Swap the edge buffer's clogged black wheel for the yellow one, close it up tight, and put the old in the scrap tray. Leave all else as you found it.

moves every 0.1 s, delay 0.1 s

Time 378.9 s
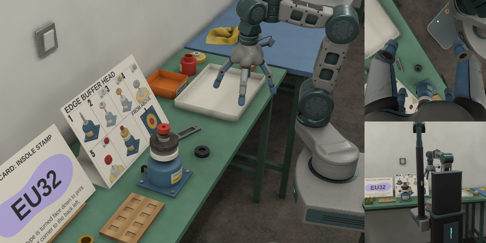C534 R550695593500600500479500402161t500407658i593500658m500593658r407500658e618639588

hold
R500497500
R500490500e500491501
R500482500e500482500
R500476499e500477501
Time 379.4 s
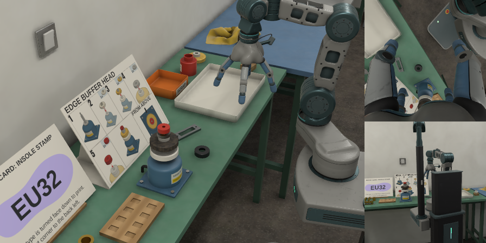C534 R550693593500600500479500402161t500407658i593500658m500593658r407500658e618638589

R501477500e500477500
R500482501e500481497
R499491500e500490498
Re500497499
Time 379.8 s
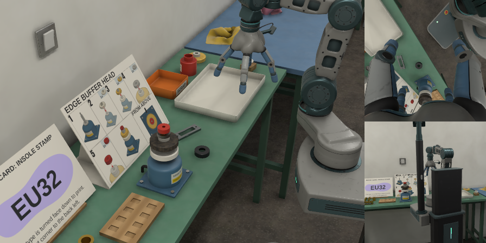C534 R550684593500600500479500402161t500407658i593500658m500593658r407500658e618628588

hold
hold
hold
B500500497
B500500490
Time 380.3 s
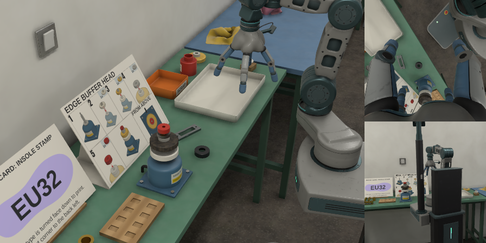C534 R550684593500600500479500402161t500407658i593500658m500593658r407500658e618628588

B500500481
B500500472
B500500465
B500500458
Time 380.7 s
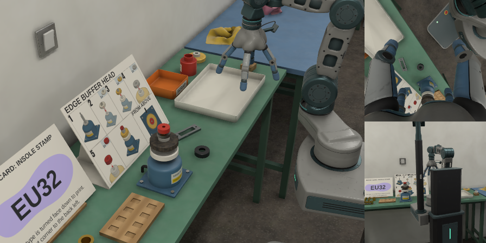C534 R552684598500600500474500403161t500407658i593500658m500593658r407500658e620628589

B500500451
R501500501 B500500444
B500500438
B500500433
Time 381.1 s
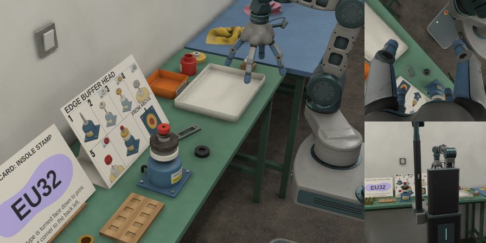C534 R562684611500600500458500409161t500407658i593500658m500593658r407500658e629628591

B500500429
B500500426
B500500422
B500500419
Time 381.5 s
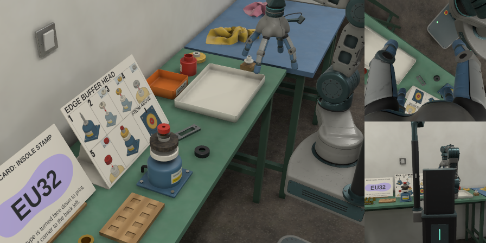C534 R576684624500600500441500419161t500407658i593500658m500593658r407500658e636628591

B500500418
B500500418
B500500418
B500500419
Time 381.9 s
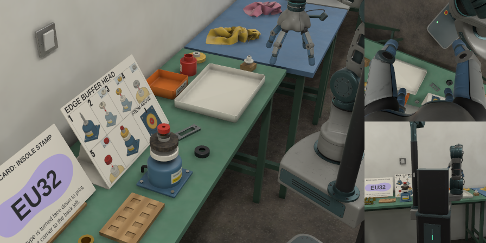C534 R596684636500600500423500436161t500407658i593500658m500593658r407500658e647628590

B500500421
B500500424
B500500428
B500500432
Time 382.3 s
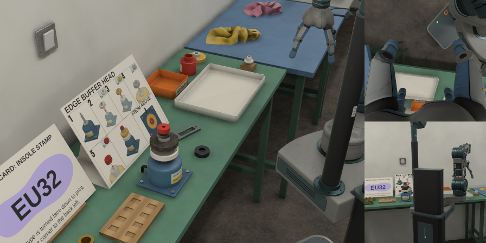C534 R619684642500600500410500456161t500407658i593500658m500593658r407500658e657628586

B500500437
B500500444
B500500451
B500500457
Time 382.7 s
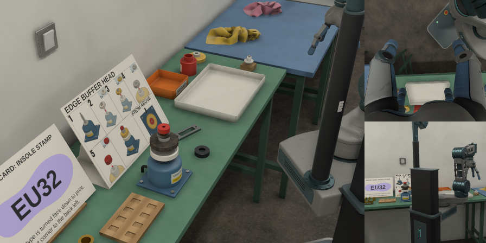C534 R638684644500600500403500474161t500407658i593500658m500593658r407500658e664628581

B500500464
R499499500 B500500472
B500500481
B500500489
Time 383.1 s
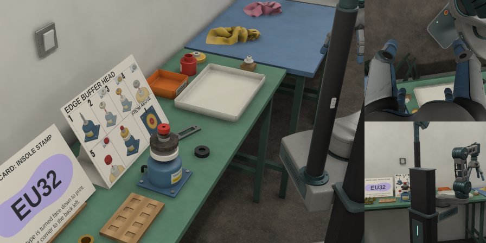C534 R648684643500600500401500486161t500407658i593500658m500593658r407500658e667628577

R499500500 B502500495
B510500492
B524500483
B538499473
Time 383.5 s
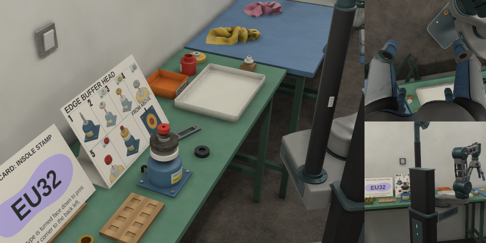C534 R651683645500600500401500489161t500407658i593500658m500593658r407500658e668628581

R501502503 B549498465
B555498461
B557498462
B554498463
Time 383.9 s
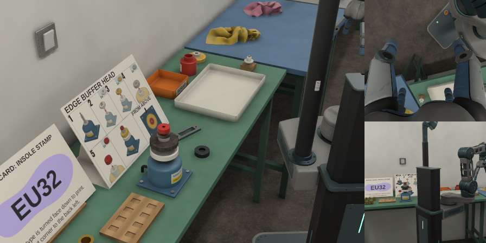C534 R660684665500600500400500500161t500407658i593500658m500593658r407500658e670628600

B547499467
B536499476
B523500485
R499499498
